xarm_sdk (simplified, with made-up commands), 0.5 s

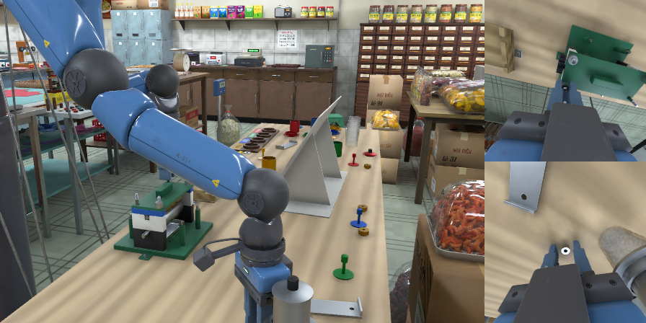R 554 -401 835, 0 0 -100, 44 -90 0, 32. L 327 12 953, 0 0 -100, -17 -98 0, 14. Base. Camera 545 -972 1273, -3 96 -28, 100 4 1
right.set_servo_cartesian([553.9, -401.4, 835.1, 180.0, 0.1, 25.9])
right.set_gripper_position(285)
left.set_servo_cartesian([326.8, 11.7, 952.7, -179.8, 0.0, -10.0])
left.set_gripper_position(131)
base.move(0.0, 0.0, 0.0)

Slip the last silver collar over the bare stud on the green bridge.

right.set_servo_cartesian([553.8, -401.4, 834.9, 180.0, 0.1, 25.4])
right.set_gripper_position(0)
left.set_servo_cartesian([326.1, 11.6, 944.3, -179.8, 0.1, -10.0])
left.set_gripper_position(0)
base.move(0.0, -0.1, 0.0)
